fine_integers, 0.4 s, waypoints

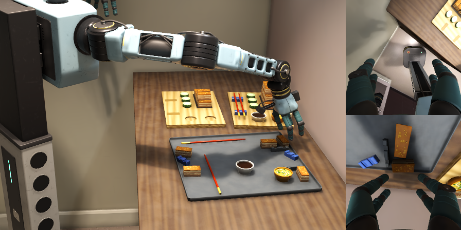R 564 -545 61, 31 -15 -94, 43 90 0, 58, tips 19 -37 131, 19 37 131, -19 37 131, -19 -37 131. L 349 218 336, 0 0 -100, 0 -100 0, 112, tips 19 66 131, 19 -66 131, -19 -66 131, -19 66 131. Base. Camera -676 -1403 789, 59 69 -43, 76 -65 2
56356,-54529,6083,6208,27316,-1113,5752,1858,-3697,13127,1857,3675,13148,-1857,3675,13141,-1857,-3691,13121,34871,21776,33559,-31414,-22,29,11170,1857,6611,13104,1857,-6607,13105,-1857,-6607,13105,-1857,6615,13101,0,0,0

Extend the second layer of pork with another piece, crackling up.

56251,-54552,4659,6204,27318,-1108,5809,1858,-3677,13125,1857,3755,13151,-1857,3709,13143,-1857,-3697,13115,34871,21764,33561,-31421,-22,13,11170,1857,6611,13104,1857,-6607,13105,-1857,-6607,13105,-1857,6615,13101,-4,6,0
